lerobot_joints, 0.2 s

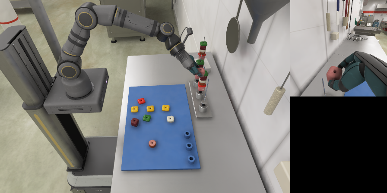R joints -11 27 -15 85 128 -41 -42, 643 -107 257, 68 0 -73, -1 -100 0, 16, tips 12 19 104, 13 58 105, 5 38 53. Torso joints 577. Base. Camera 463 -767 794, -6 70 -71, 100 1 -7
{"j1.pos": -11.1, "j2.pos": 26.8, "j3.pos": -14.9, "j4.pos": 85.2, "j5.pos": 128.2, "j6.pos": -40.7, "j7.pos": -42.3, "grip.pos": 20, "thumb_x.pos": 12.5, "thumb_y.pos": 19.1, "thumb_z.pos": 104.3, "index_x.pos": 13.0, "index_y.pos": 58.1, "index_z.pos": 105.0, "middle_x.pos": 5.2, "middle_y.pos": 37.7, "middle_z.pos": 53.2, "t1.pos": 576.5, "forward.pos": 0.0, "left.pos": 0.0, "turn_left.pos": 0.0}

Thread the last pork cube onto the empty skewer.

{"j1.pos": -10.1, "j2.pos": 29.3, "j3.pos": -14.2, "j4.pos": 81.7, "j5.pos": 129.5, "j6.pos": -41.2, "j7.pos": -43.7, "grip.pos": 1, "thumb_x.pos": 12.8, "thumb_y.pos": 27.0, "thumb_z.pos": 102.6, "index_x.pos": 13.7, "index_y.pos": 51.2, "index_z.pos": 103.9, "middle_x.pos": 5.2, "middle_y.pos": 37.3, "middle_z.pos": 53.4, "t1.pos": 576.5, "forward.pos": 0.1, "left.pos": 0.1, "turn_left.pos": 0.0}
